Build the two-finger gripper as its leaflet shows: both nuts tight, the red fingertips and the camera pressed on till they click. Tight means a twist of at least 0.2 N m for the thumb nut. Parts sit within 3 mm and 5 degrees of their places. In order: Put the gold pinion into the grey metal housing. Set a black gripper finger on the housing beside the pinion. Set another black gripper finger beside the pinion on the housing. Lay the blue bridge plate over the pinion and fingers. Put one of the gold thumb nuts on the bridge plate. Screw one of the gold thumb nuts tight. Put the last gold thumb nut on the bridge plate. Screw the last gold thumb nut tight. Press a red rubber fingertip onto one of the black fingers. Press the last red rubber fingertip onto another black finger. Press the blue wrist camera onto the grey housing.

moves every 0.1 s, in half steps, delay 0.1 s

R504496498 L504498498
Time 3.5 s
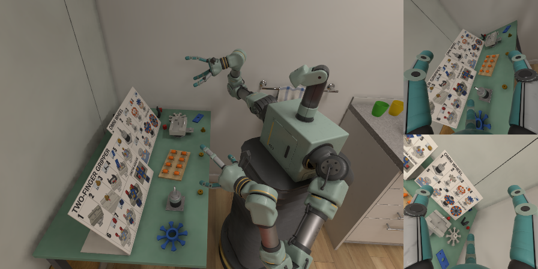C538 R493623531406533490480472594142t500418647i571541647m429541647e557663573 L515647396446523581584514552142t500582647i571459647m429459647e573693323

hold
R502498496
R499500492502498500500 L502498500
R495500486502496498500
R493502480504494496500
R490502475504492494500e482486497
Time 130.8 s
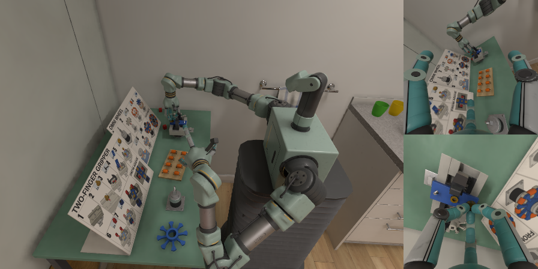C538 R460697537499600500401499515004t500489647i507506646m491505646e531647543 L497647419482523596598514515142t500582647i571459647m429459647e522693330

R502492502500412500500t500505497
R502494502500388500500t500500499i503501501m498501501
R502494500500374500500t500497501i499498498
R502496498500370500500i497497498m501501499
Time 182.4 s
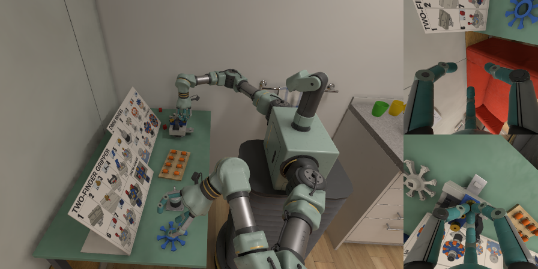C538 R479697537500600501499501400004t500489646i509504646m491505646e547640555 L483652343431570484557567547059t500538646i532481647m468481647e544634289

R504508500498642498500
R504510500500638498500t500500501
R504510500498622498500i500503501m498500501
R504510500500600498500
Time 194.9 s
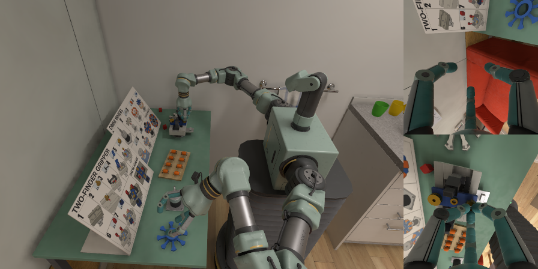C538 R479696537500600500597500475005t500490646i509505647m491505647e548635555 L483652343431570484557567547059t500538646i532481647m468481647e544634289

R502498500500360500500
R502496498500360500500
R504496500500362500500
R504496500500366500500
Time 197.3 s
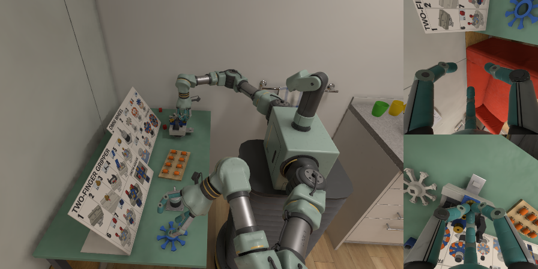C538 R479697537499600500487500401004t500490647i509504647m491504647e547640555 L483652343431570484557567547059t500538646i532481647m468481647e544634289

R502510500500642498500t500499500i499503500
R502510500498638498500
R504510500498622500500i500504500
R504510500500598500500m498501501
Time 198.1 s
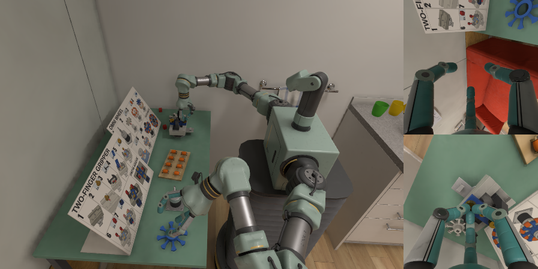C538 R479697537500600500401500487004t500490646i508507646m491504646e547644555 L483652343431570484557567547059t500538646i532481647m468481647e544634289

R504510500500502498500
Ri503499501
hold
R504508500500498500500i503499502m498502502
R504500500500474500500t500498502i503498502
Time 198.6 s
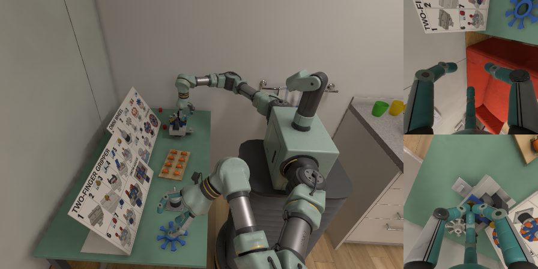C538 R479697537500600500401500487004t500490646i508507646m491505646e547644555 L483652343431570484557567547059t500538646i532481647m468481647e544634289

R504492500500444500500i504498502
R502492500500408498500m499503501
R502494500500386500500
R502496500500372500500t500501499i499500499m501500499
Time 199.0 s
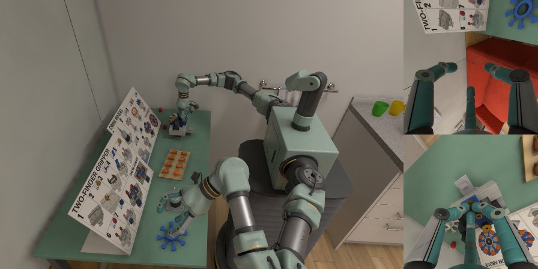C538 R479697537501600500413501450008t500488648i511505648m490507648e547642555 L483652343431571484557567547059t500538646i532481647m468481647e544634289

R504496500500368500500m501498499
R504496500500366500500i498500499m501498499
R502496498500366500500
R502496498500366500500
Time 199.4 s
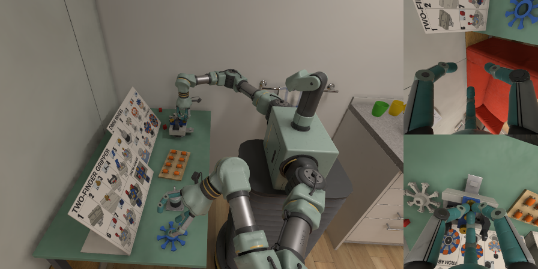C538 R479697537500600500477500403005t500490647i509505647m490505647e547640555 L483652343431570484557567547059t500538646i532481647m468481647e544634289

R502496498500366500500
R502498500500366500500
R502498500500366500500
R502498500500366500500
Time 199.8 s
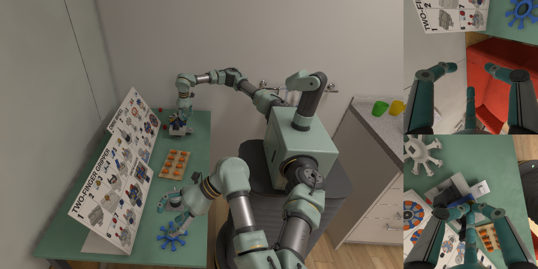C538 R479697537500600500557500418005t500490647i509505647m491505647e548637555 L483652343431570484557567547059t500538646i532481647m468481647e544634289

R502496500500366500500
R502496500500366500500
R502496500500366500500
R502498500500366500500e500480496
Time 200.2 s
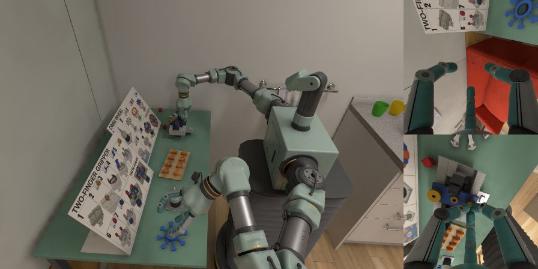C538 R479696537500600500599500487005t500490647i509505647m491505647e548635555 L483652343431570484557567547059t500538646i532481647m468481647e544634289

R504498500500366500500
R502496498500366502500
R502496498500366500500
R502498500500366500500
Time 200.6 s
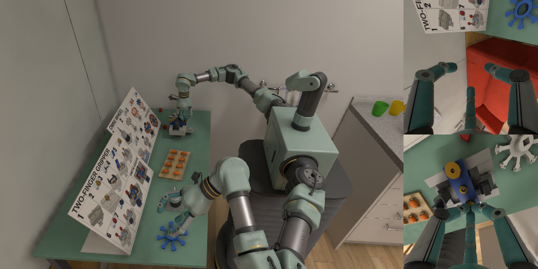C538 R479697537500600500576500565005t500490647i509505647m491505647e548632555 L483652343431570484557567547059t500538646i532481647m468481647e544634289

R502498500500366500500
R502498500500366500500
R502496500500368500500
R502498498500384500500
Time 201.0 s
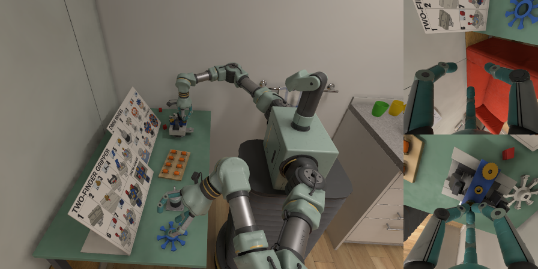C538 R479697537500600500513500599005t500490647i509505647m491505647e548630555 L483652343431570484557567547059t500538646i532481647m468481647e544634289

R502502500500412500500
R502508500500470500500
R502512500500530500500
R502510500500584500500
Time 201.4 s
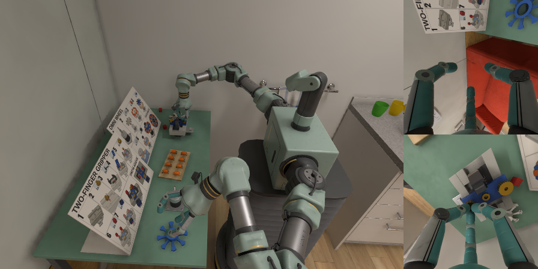C538 R479697537500600500460500591004t500490647i509505647m491505647e547629554 L483652343431570484557567547059t500538646i532481647m468481647e544634289

R504510500500616500500
R504510500500630500500
R504510500498634500500i500501500m501500500
R504510500498636498500
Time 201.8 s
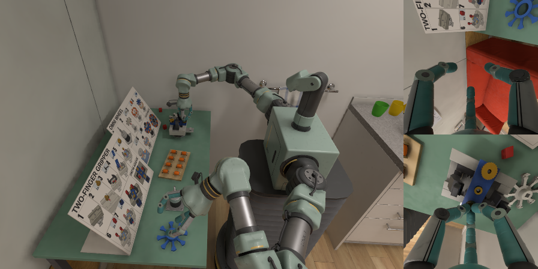C538 R479697537499600500526500596004t500490646i509505647m491506646e548631555 L483652343431570484557567547059t500538646i532481647m468481647e544634289

R504510500498636498500
R502510500500636498500
R504510500500636500500
R504510500500636500500t500498500m500498500e494512498
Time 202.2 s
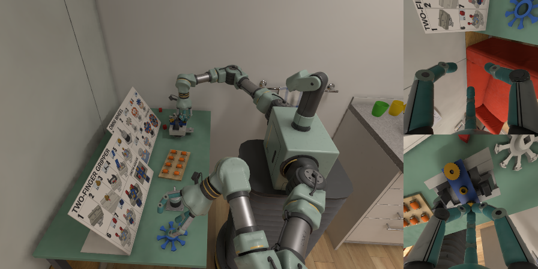C538 R479697537499600500589500546004t500491646i510505646m492506646e548633555 L483652343431570484557567547059t500538646i532481647m468481647e544634289

R504510502500634500500t500498501m499498501
R504510500500634498500
R502508500500636498500t500498501i498501501
R502510502498636500500
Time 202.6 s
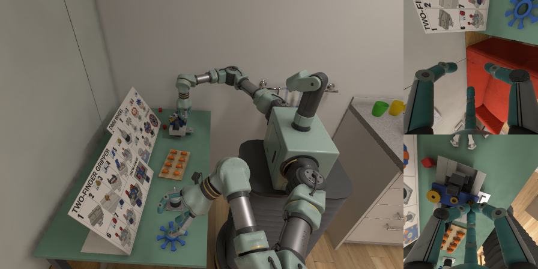C538 R479697536499600500594501466003t500490646i509504646m493505646e548635555 L483652343431570484557567547059t500538646i532481647m468481647e544634289

R504510502500636500500i498502501
R504510502500636500500m497499501
R504510502500632498500
R504510502498616498500i499504501
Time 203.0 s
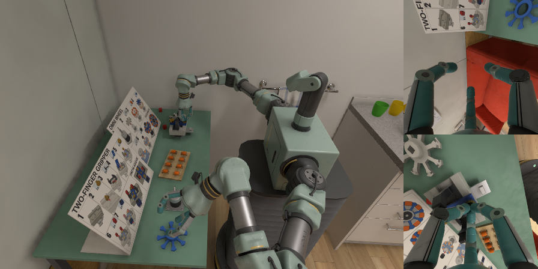C538 R479697537499600501548501412003t500490646i508503646m493505646e547638555 L483652343431570484557567547059t500538646i532481647m468481647e544634289

R504510502500594500500i500505501m496499501
R504510502500560500500m496500501
Ri500505501
Ri501506501m496500501
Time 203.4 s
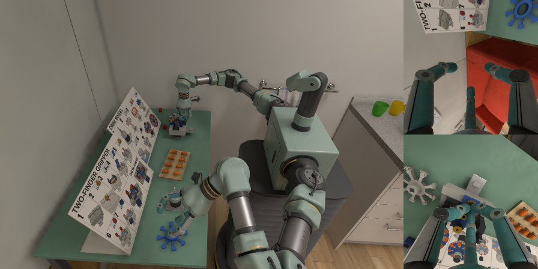C538 R479697537499600501490501401002t500490646i508503646m492504646e547640555 L483652343431570484557567547059t500538646i532481647m468481647e544634289

R504510500500504498500
Rm496500502
Rt500498502
R504508500t500493502i507506502m491503502
R504500500498502498500t500482501i516511501m482509501
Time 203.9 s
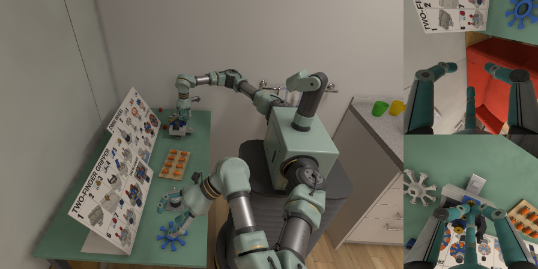C538 R479697537500600501486501401003t500490646i507506646m492504646e547640555 L483652343431570484557567547059t500538646i532481647m468481647e544634289

R506492502t500480501i518511501m480510501
R504490502t500483501i516508501m485509501
R504486502498502500500t500498500i504499500m499502500
Rt500504499i498496499m505499499
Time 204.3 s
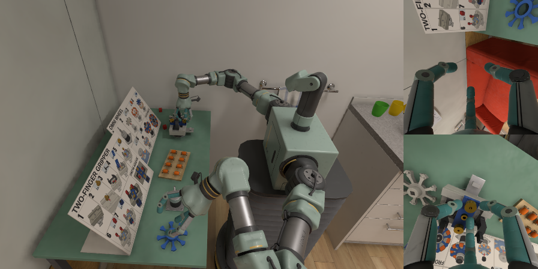C538 R479697537501600500485500401041t500471647i523517647m474513647e547639555 L482652343431571484557567547059t500538646i532481647m468481647e544634289

Rt500506499
Ri497497500
R502500498
R502504498
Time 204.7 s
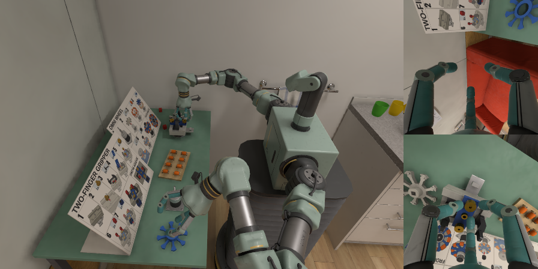C538 R480696537501600499485499401033t500476646i521513646m479512646e548639555 L483652343431570484557567547059t500538646i532481647m468481647e544634289

R502510498
R502514500
R502516500
R502512500
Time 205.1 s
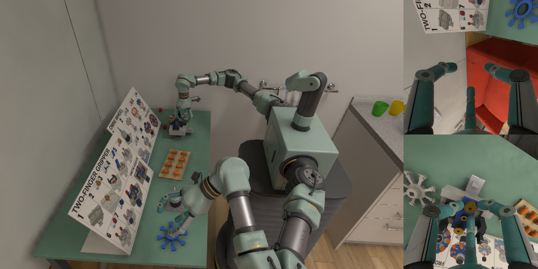C538 R480698537501600499485499401032t500476646i521512647m479512646e547640555 L483652343431570484557567547059t500538646i532481647m468481647e544634289

R502510500
hold
hold
hold
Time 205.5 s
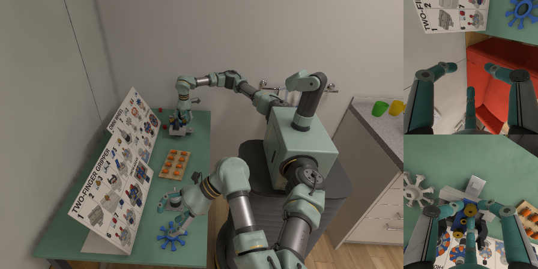C538 R480701537501600499485499401032t500476646i521512647m479512646e547641555 L483652343431570484557567547059t500538646i532481647m468481647e544634289

Rt500504500i496498500m503499500
Ri495497500m504498500
Rt500505500
Rt500505500i495497499m504498500
Rt500505500i495497500m504498500
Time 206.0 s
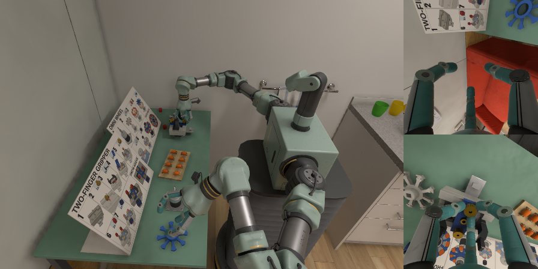C538 R480700537501600499485499401024t500480646i517509647m482511646e548641556 L483652343431570484557567547059t500538646i532481647m468481647e544634289

Rt500501499i498499499m501499499
Rt500509495i488493493m511493494
Rt500518490i477487485m522487486
Rt500523487i472484479m528484481
hold
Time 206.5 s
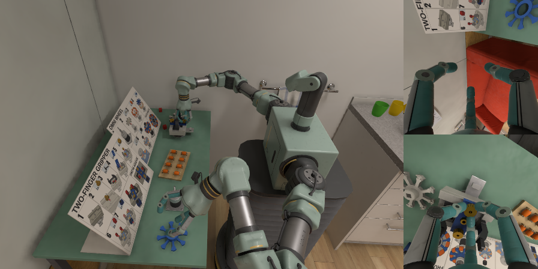C538 R480701537501600499485499401020t500482646i515508646m483509646e548641556 L483652343431570484557567547059t500538646i532481647m468481647e544634289

Ri473484480
hold
Rt500521488
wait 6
R502494498500520500500
R502494498500538500500
R502494498500554500500
R502494498500556500500
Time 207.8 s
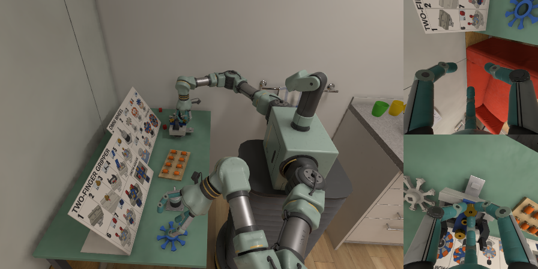C538 R479701537501600499475499403018t500483646i515507646m485510646e548642556 L483652343431570484557567547059t500538646i532481647m468481647e544634289

R504494498500556500500e494500496
R504494498500554500500i471487480m523482482
R504494498500552500500
R504494498500548500500i470489480
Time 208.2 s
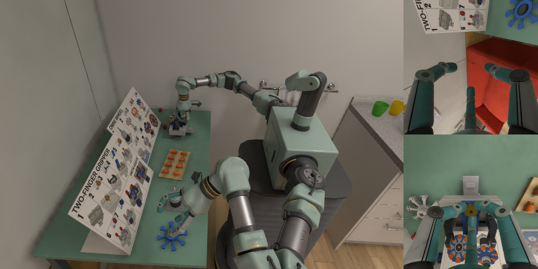C538 R479701537501600499443500418018t500483646i516506646m487511645e548642556 L483652343431570484557567547059t500538646i532481647m468481647e544634289

R504494498500546500500
R504494498500542500500m522480482
R504494498500530500500
Ri469491480m521478482
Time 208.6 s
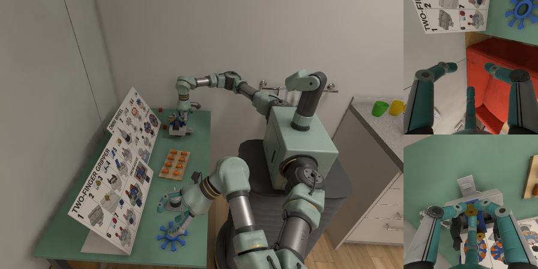C538 R480701537501600499422500437018t500483646i516505646m487512645e548643556 L483652343431570484557567547059t500538646i532481647m468481647e544634289

hold
Ri471493481m521476481
hold
Rt500516492i479492488m519483487
Rt500506498i492498497m506493497
Rt500499500i501500500m499500500
Rt500498500i501501500m498501500
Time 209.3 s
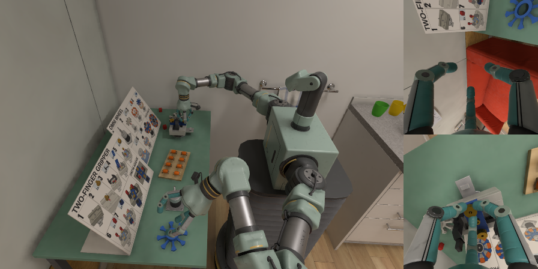C538 R480701537501600499418500442019t500483646i516504646m486513646e548643556 L483652343431570484557567547059t500538646i532481647m468481647e544634289

Rt500497499i502502499m497501499
hold
R502498500
Rm500500501
hold
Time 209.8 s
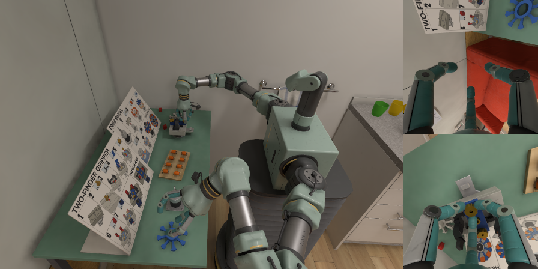C538 R480700537500600499418500442026t500479645i519506645m483515645e548643556 L483652343431570484557567547059t500538646i532481647m468481647e544634289

Rm501500500
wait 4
R502498500
hold
hold
R502498498
hold
hold
R502498500t500499501i502502501m498499501
Rt500498501i502504501m497498501
Ri502504501m497498501
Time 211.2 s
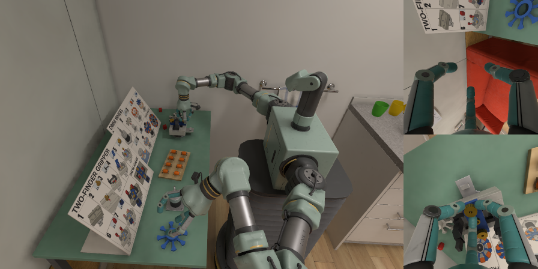C538 R480701537500600499418500442026t500479646i519507646m483514646e548643556 L483652343431570484557567547059t500538646i532481647m468481647e544634289

Ri501504501m497498501
Rt500499500m498499500
hold
R502496500500498500500
R502496500500486502500
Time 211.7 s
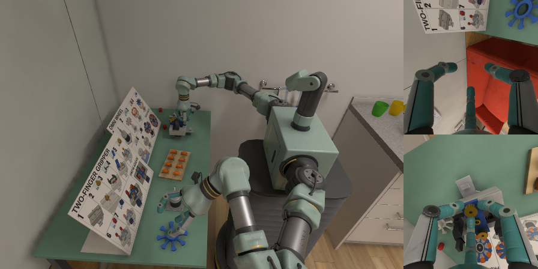C538 R480701537500600499418500442030t500477646i520511647m480512646e548643556 L483652343431570484557567547059t500538646i532481647m468481647e544634289

R502496498500468502500
R502498498500446502500
R502498498502428500500
R502498500502418500500
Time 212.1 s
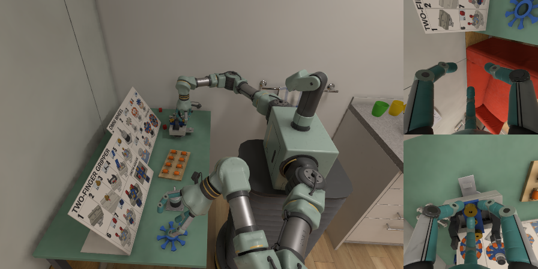C538 R479701537500600499433499425030t500477646i520511647m480512646e548643556 L483652343431570484557567547059t500538646i532481647m468481647e544634289

R502496500502418502500
R502496500500430502500
R502496498500446500500
R502498498500468500500
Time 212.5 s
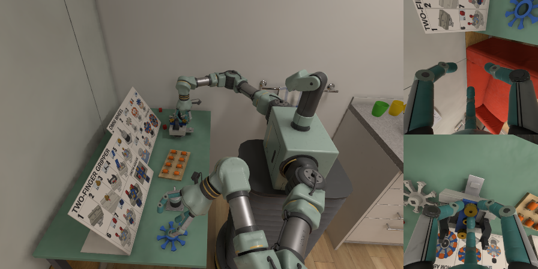C538 R479701537499600500475500403030t500477646i520511647m480512646e548641556 L483652343431570484557567547059t500538646i532481647m468481647e544634289

hold
hold
hold
Rt500503501i496498500m503498501
Rt500504501i495497500
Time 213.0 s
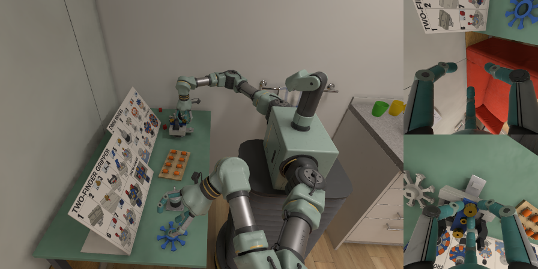C538 R479701537499600500485500401030t500477646i520511647m480512646e548641556 L483652343431570484557567547059t500538646i532481647m468481647e544634289

Rt500504500i495497500m504497500
Rt500506500i495497500m505497500
Rt500501500i499500500m505497500
Rt500504498i494496497m506497497
Rt500513493i482490490m517490490
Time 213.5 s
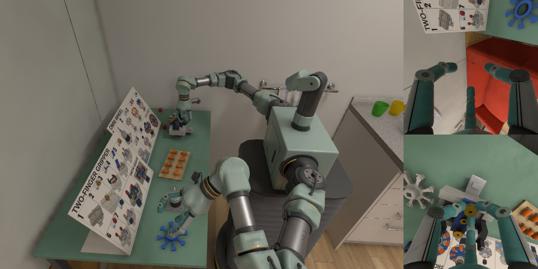C538 R479701537499600500485500401022t500481648i516509648m484509648e548641556 L483652343431570484557567547059t500538646i532481647m468481647e544634289

Rt500518491i477487486m521488486
hold
Ri479488487
Rt500516492
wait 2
R502496500500518500500
R502496500500538500500
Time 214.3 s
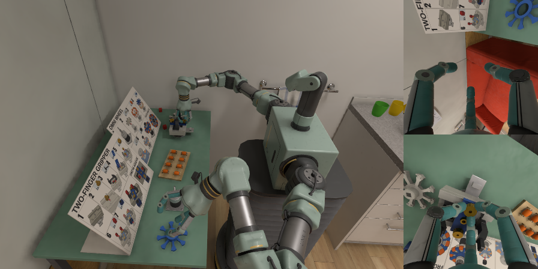C538 R479701537500600500485500401019t500482646i515508647m485509647e548641556 L483652343431570484557567547059t500538646i532481647m468481647e544634289

R502496500500552500500
R502496500500556500500t500517491i476489485m520486486
R504496498500556500500t500519490i473489483m521483485
R502496498500556500500t500522488i470489480m522480482
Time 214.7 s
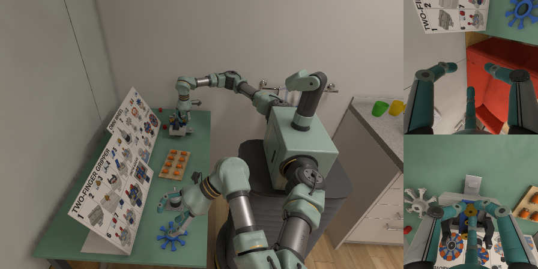C538 R479701537500600500455500411019t500482646i516505646m488512646e548642556 L483652343431570484557567547059t500538646i532481647m468481647e544634289

R502494500500552500500t500522488i469490480m523477481
R500494500500550500500i469493480m522475480
R502494500500546500500i468495481
R500494500500542502500i468497481m519472480
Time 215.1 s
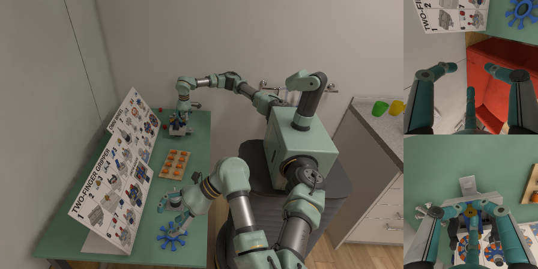C538 R479701537500600500429500429018t500483646i516501646m490514646e548643556 L483652343431570484557567547059t500538646i532481647m468481647e544634289

R502494500500530502500
Ri467498480m518470480
hold
Rt501522488i467499481m517468480
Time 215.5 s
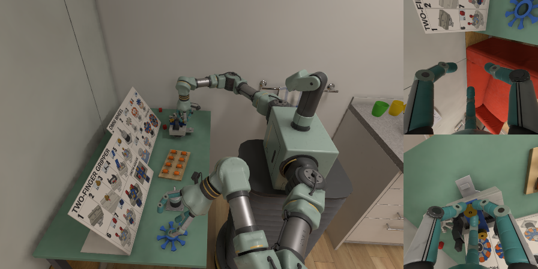C538 R479701537500600500419500442018t500483646i516503646m490514646e548644556 L483652343431570484557567547059t500538646i532481647m468481647e544634289

hold
R502498500500500500500t501523487i470496482m517467479
hold
Rt501523487i473494484
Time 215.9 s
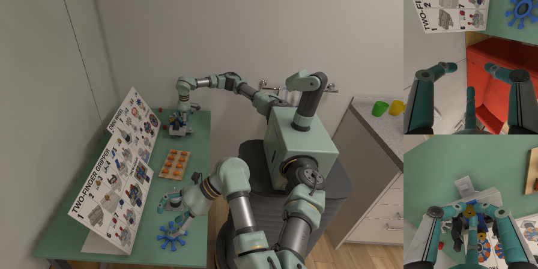C538 R480701536500600500419500442017t500482646i511507645m487513646e548644556 L483652343431570484557567547059t500538646i532481647m468481647e544634289

Rt501523487i475494485m519467478
hold
Rt501516492i485494491m518479485
Rt500504498i496499498m503494498
Rt500499500i501501500m499501500
Rt500498500i501502500m497501500
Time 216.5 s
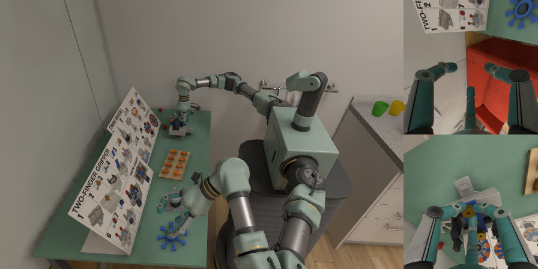C538 R480701536500600500419500442018t500481647i512506645m487513646e548644556 L483652343431571484557567547059t500538646i532481647m468481647e544634289

R502498504t500497500i501502500m497501500
Rt500497500i501502499m496500500
Ri500502499
hold
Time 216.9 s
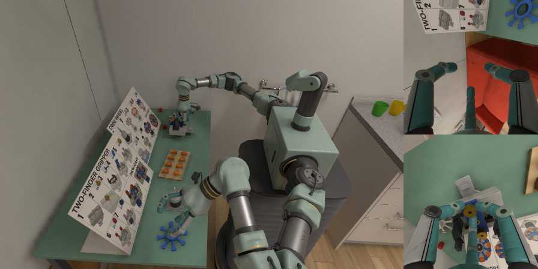C538 R480701536500600500418500442025t500478647i515509646m484515647e548644556 L483652343431570484557567547059t500538646i532481647m468481647e544634289

hold
Rt500501500i499501499
hold
hold
hold
Ri499500500
hold
hold
Ri499499500
hold
hold
hold
hold
hold
hold
hold
Ri499499500
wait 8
Ri500499500
hold
hold
R502496502500486500500
R500496502500468500500
